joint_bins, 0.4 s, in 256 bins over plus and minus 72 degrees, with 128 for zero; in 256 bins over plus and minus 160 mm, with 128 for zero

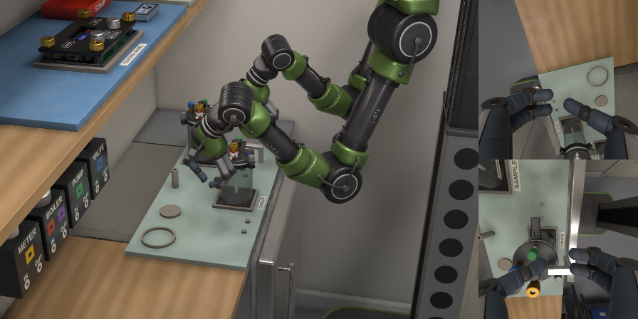R joints -42 16 119 -21 -103 -155, 442 58 225, -7 -1 -100, -99 -11 7, 29, tips 0 -24 130, 12 22 131, -12 22 130. L joints 31 15 123 31 -107 148, 487 400 246, 0 0 -100, 95 -33 1, 13, tips 0 16 129, 12 -15 131, -12 -15 130. Torso joints 699. Base. Camera 124 1795 1117, 18 -85 -49, -98 -21 0

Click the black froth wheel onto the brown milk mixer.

133 108 151 118 125 135 59 128 128 128 128 128 128 128 128 128 128 128 128 128 128 128 27 128 128 128 128 128 128 128 128 128 128 128 128 128
